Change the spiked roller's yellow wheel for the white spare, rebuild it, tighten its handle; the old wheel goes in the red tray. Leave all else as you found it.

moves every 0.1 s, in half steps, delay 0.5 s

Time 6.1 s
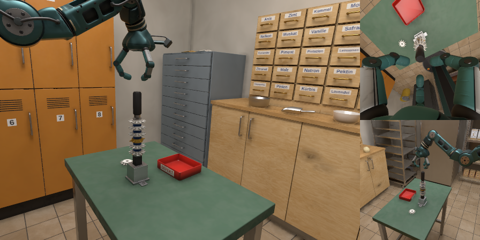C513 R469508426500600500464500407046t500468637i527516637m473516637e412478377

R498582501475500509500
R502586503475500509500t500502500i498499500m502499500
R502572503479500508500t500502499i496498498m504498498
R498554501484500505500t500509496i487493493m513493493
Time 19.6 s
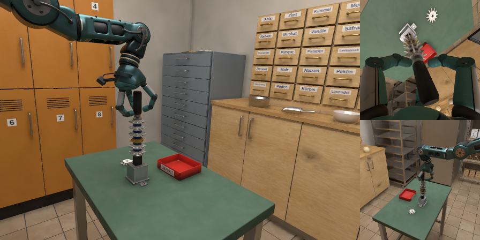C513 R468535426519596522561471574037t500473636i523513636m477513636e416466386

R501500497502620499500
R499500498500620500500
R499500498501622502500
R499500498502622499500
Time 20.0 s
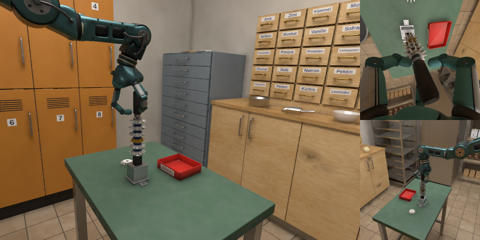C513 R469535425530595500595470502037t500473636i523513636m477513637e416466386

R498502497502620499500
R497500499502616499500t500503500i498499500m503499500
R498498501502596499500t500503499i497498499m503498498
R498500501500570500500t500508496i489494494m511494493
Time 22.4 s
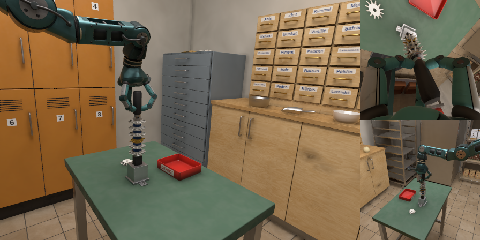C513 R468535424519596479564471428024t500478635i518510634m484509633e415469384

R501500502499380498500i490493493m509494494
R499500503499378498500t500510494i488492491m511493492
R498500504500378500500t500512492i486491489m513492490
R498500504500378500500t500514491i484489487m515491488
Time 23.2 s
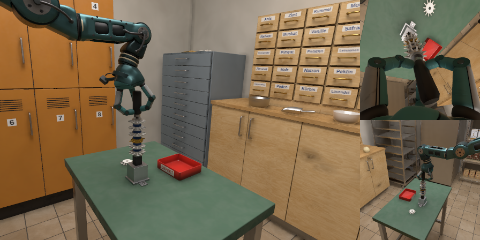C513 R468535426519596522561471573024t500478635i518510634m484509633e416466386

R497500499500378500500i485489488m515491488
R497500499501380502500i485489488
R496500498501380502500i485489488m514491489
R496500498501384502500t500513491i485489488m514491489
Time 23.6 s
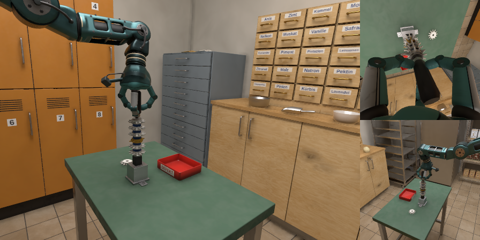C513 R467534426495596528485471595024t500478635i517510634m484509633e416466386

R497500499501404502500i485489488m514491489
R499500498501430502500t500510494i488492491m511493492
R499500498501460502500t500504498i496497498m504497498
R496500498501488502500t500499500i500500501m500500501
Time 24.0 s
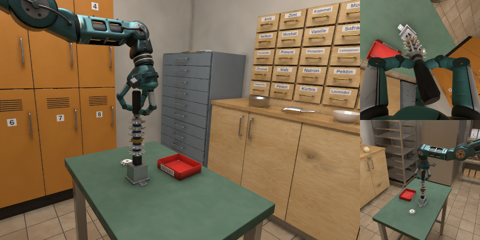C513 R467534426475596514418471550024t500478635i518510634m484509633e415468386

R497500499501520502500i501500500m499501500
R497502499501550502500t500498500i501501500m499501500
R500500500500582500500t500497500i502501499m498501499
R500500500500606500500t500496500i503502500m497502500
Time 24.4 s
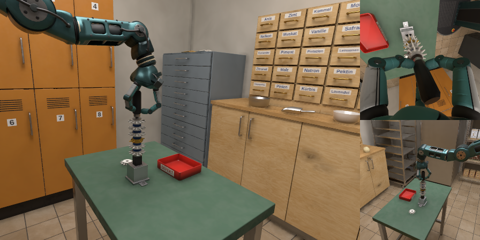C513 R467534425472596497404472493024t500478635i518510634m484509633e414470385

R501500502500618500500t500496500i502501500
R501500502500622500500t500498500
R501498502500622500500
R501498502500620500500t500501500
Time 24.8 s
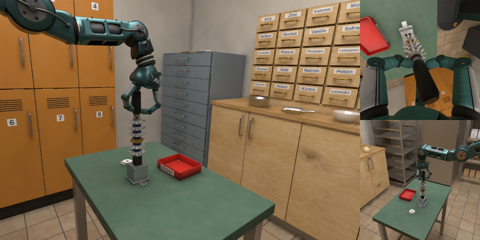C513 R466534425471596504405471513028t500476635i519511635m482510634e414470385

R503500501500620500500
R503500501500620500500
R502500499500620500500
R502500499500620500500i501500500
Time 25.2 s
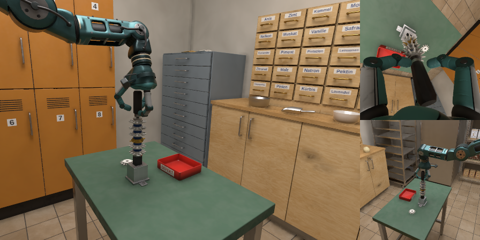C513 R467535426483596524446471579034t500472635i521512635m479512634e415469385

R502498499500620500500m499500501
R503498498500620500500t500500501i501501501m499501501
R502500496500622500500i502501501m498501502
R502500496500622500500
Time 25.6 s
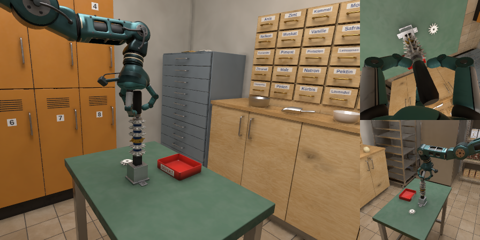C513 R468534426508596528525471592033t500473635i521512635m479512634e416467386

R501500497502622499500i501501501m498501502
R501500497502620499500t500499501
R499500498500620500500
R499500498500620500500
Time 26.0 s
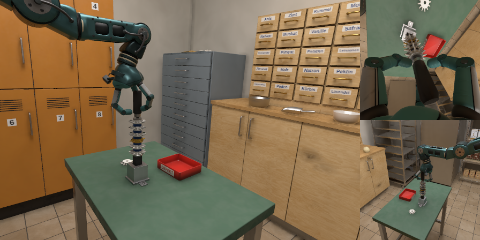C513 R468534426526596512586471542035t500473635i522513635m479512635e416465386

R499500498500620500500
R498502497502620499500
R499500498502620499500
R499500498502618499500t500504500i498499500m503498500
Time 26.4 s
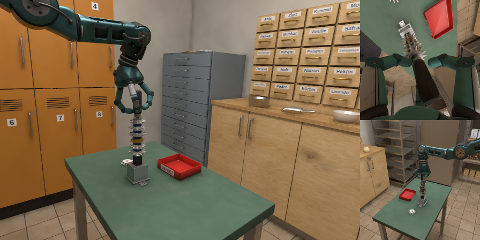C513 R469534425527595488588470462037t500473636i523514636m477513637e416467385

R500498500500598500500t500503498i497498498m504498498
R497502499500570500500t500509495i489494494m511493493
R498500501499538498500t500499500i497498500m503498500
R497500499499516498500i501500502m502499502
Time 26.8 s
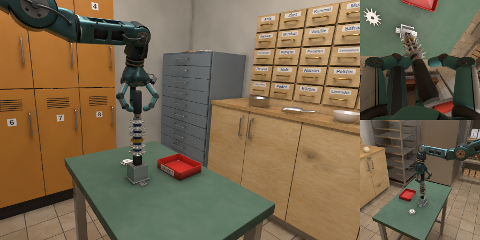C513 R468534424509595472528470409038t500472637i524514636m477513637e416468385

Rt500506498i492495496m507496497
R499502498t500515491i482489486m518490486
Rt500517489i480488483m519489482
Rt500514492i484491488m515491488
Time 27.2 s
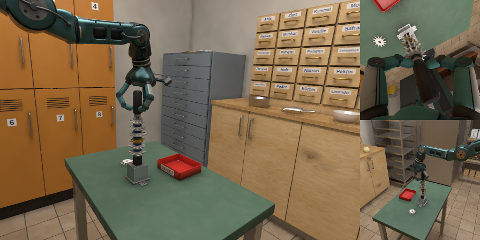C513 R467534424490596472469470410026t500477634i519511634m483510634e415469384

Rt500513492i486492489m513492489
Rt500512493i487492490m512493490
R499498498498496501500t500511493i488493491m511493491
R499498498498474501500t500510494i488493492m510494492
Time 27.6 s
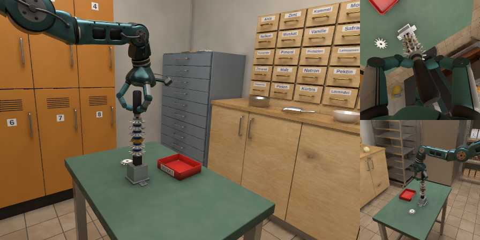C513 R467534424490596472466471411024t500476635i517510634m485509635e414470384

R499498498498448501500t500511494m511494492
R501498497498418501500t500510494i489494492m510494492
R501498497498394501500i490494493m509494493
R502498499498382501500
R500498500498380501500t500511493i488493491m511493491
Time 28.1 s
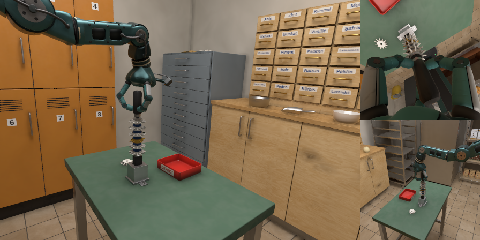C513 R467534424490596473467471410024t500476635i517510634m485509634e414470384

R501498502498380501500t500510494i489493492m510494492
R503498501500380500500t500509495i490494493m509494493
R503498501500378500500
R500498500498380501500
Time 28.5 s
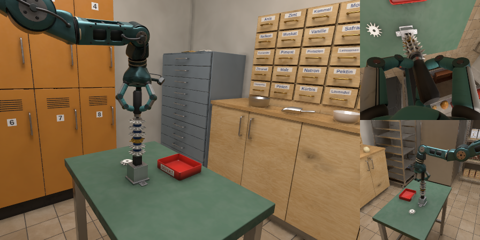C513 R468534424506596471518471406024t500476635i517510635m485509635e415470384

R498498501497380499500t500511494i488493492m511493492
R499498503499380498500t500512492i487492490m512492490
R499498503500380500500t500511494i489493492m510493492
R499498503500380500500t500510494i490494493m509494493
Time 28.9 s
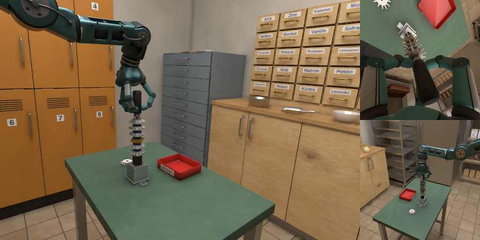C513 R468534425525596485583471452024t500476635i517510634m485509635e416468385

R499498503500378500500t500511493i488493492m511493492
R499498503499378498500t500512492i487492490m512492490
R497498502499380498500t500513492i486492490m513492490
R497498502500380500500
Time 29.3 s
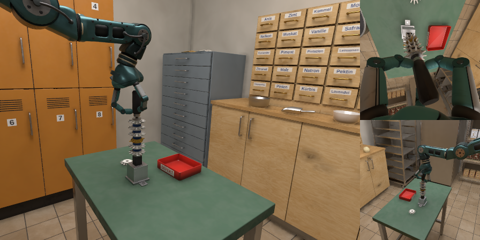C513 R469534425528596510590471531024t500477635i517510634m485509635e416467385

R497498502500380500500m512492490
R497498499500378500500
R497498499500378500500
R497498499500380500500
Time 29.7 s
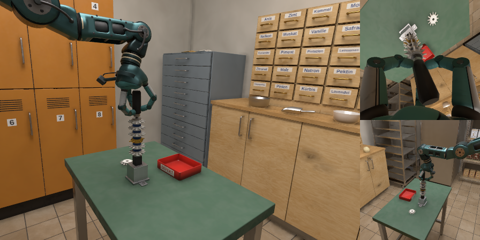C513 R468534426511596527535471589024t500477635i517510634m485509634e416466386

R497498499501380502500t500512492i487492491m512492491
R497498499501384502500
R499498498500404500500
R498498497500428500500t500510494i490494493m509494493
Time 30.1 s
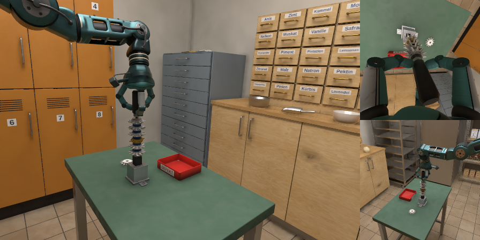C513 R467534426486596525456471585024t500477635i517510634m485509634e415467386

R498498497501460502500t500503498i496498498m503498498
R498498497501490502500t500499500i500500501m499500500
R499500498500522500500i501500500
R499500498500550500500t500498500i501501500m499501500
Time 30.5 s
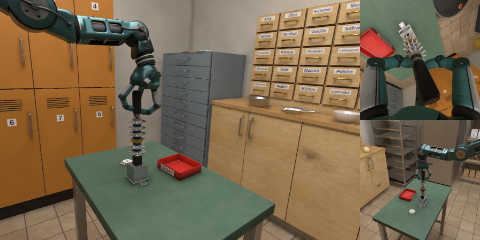C513 R466534426471596506407471522024t500477635i517510634m485509634e415469385

R500500500500582500500t500497500i502501499m498501499
R500500500501606502500t500495500i504502500m497502500
R500500500500618500500i503502500
R502500499500620500500t500499500m498501500
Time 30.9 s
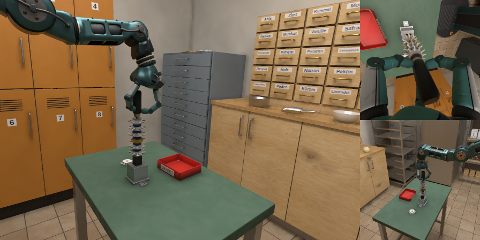C513 R466534425471596497405471491025t500476635i518510635m484509635e414470385

R501500502500620500500
R501500502500620500500
R503498501500620500500m501500500
R503500501500620500500
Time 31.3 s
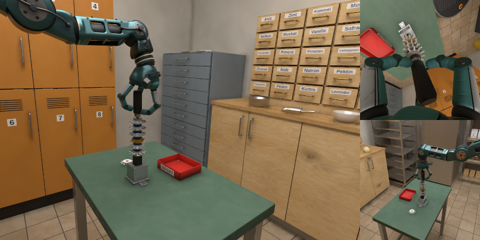C513 R466534426473596512413471540031t500473635i520511635m482511635e414469385

R502500499500622500500m500500499
R502500499500622500500m499500500
R502498499500620500500
R502498499500620500500m498501501
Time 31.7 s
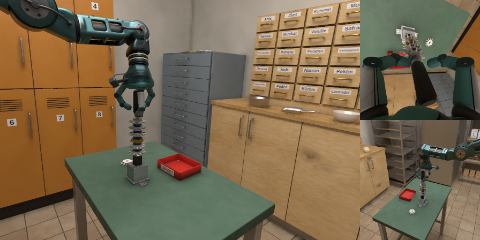C513 R467534426492596528474471592035t500471635i522513635m480512635e415468386

R503500498500620500500t500501501i501501501m498501501
R502500496500620500500m498501501
R502500496500622500500m498501501
R501500497502622499500i501501501
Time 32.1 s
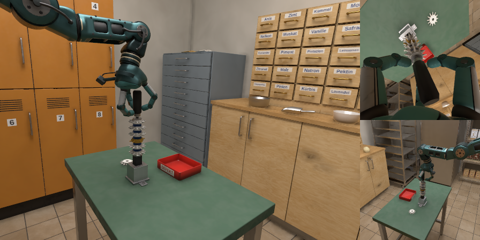C513 R468534426517596524553471580035t500472635i522513635m480512634e416466386

R501500497502622499500
R498500497502620499500
R498500497500620500500
R499500498500620500500
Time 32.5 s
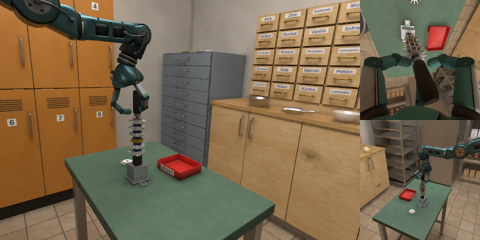C513 R469534426529596503595471513036t500472636i522513636m478513635e417466386

R499500498502620499500
R499500498502616499500t500503500i498499500m502499500
R497500499502596499500t500503499i497498498m503498499
R498500501500570500500t500509496i489494494m511494494
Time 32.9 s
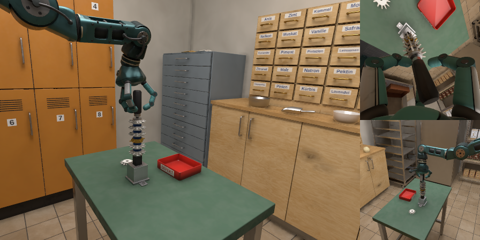C513 R468534425522595480571470436038t500472636i523513636m477513636e416468385

R498502501500540500500t500515492i481489487m518490488
Rt500520487i476486480m523486480
Rt500519487i477487480
Rt500516490i481489485m518490486
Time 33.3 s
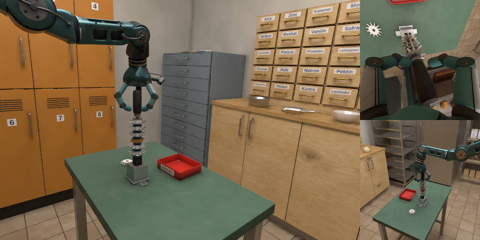C513 R467534424499596470498470405037t500473636i523513636m477513636e415469384

R498498497t500512492i484491489m514492490
hold
Ri485491490m513492491
R499498498497496499500t500511493i486492490m512493491
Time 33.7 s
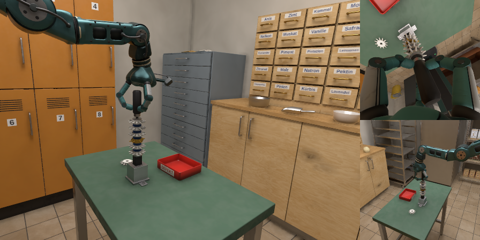C513 R467534424490596473467471410025t500478635i518510634m483510633e415470384

R499498498497476499500m512493492
R499498498498450501500t500510493
R499498498498418501500i487492491
R501498497498394501500
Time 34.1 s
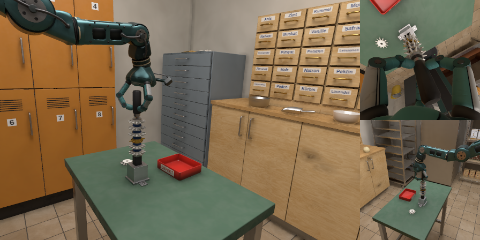C513 R467534424490596473467471410024t500478635i518510634m483510633e415470384

R502498499498382501500
R503498501498380501500
R501498502498380501500t500513492i484491488m514492489
R500498500498380501500t500511493i487492490m512493491
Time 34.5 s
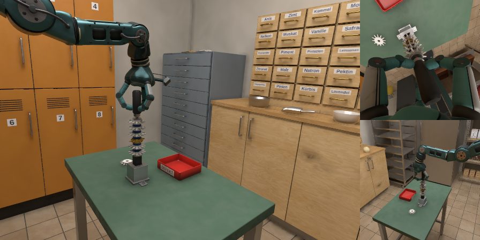C513 R467534424495596471483471406025t500478635i518510634m483510633e414470384

R500498500500380500500t500510494i487492491m511493492
R501498502500380500500i488492492
R501498502498380501500t500512493i486491490m513492491
R501498502497380499500t500513491i484490487m515491488
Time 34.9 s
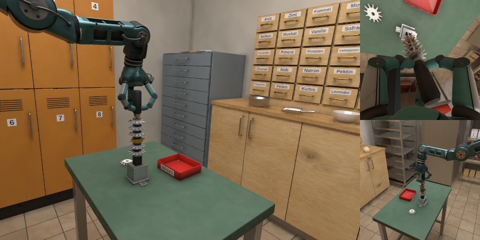C513 R468534424517596476555470422025t500478635i518510634m483510634e415469385

R499498503500378500500t500515490i482489486m517490487
R499498503500378500500
R499498503500380500500t500513491i484490488m515491489
R499498503499380498500t500514490i483489486m516490487
